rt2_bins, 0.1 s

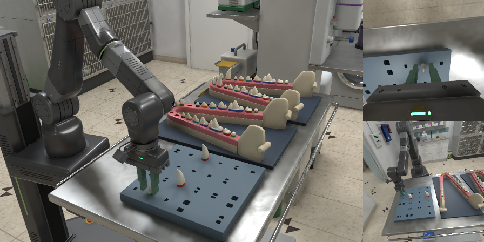R 522 -216 915, 0 0 -100, -99 16 0, 27. Base. Camera 907 -880 1494, -35 82 -45, 93 37 -5

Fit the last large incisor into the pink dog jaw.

0 128 128 127 128 128 128 254 128 128 128
